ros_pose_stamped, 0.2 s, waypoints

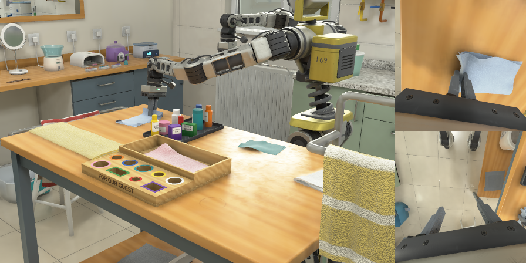R 429 24 183, 0 1 -100, -31 95 1, 75. L 556 372 14, -1 17 -99, -8 98 17, 7. Base. Camera -887 1642 553, 65 -70 -31, -73 -68 1
right_pose: {position: {x: 0.4287, y: 0.0242, z: 0.1831}, orientation: {x: -0.155, y: 0.988, z: 0.003, w: 0.001}}
right_gripper: {position: 0.0749}
left_pose: {position: {x: 0.5559, y: 0.3715, z: 0.0142}, orientation: {x: 0.039, y: -0.996, z: -0.085, w: 0.001}}
left_gripper: {position: 0.0069}
base: {forward: 0.0000, left: 0.0000, turn_left: 0.000}

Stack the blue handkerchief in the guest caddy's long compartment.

right_pose: {position: {x: 0.4291, y: 0.0249, z: 0.1829}, orientation: {x: -0.155, y: 0.988, z: 0.003, w: 0.000}}
left_pose: {position: {x: 0.5543, y: 0.3787, z: 0.0247}, orientation: {x: 0.043, y: -0.996, z: -0.082, w: 0.002}}
left_gripper: {position: 0.0074}
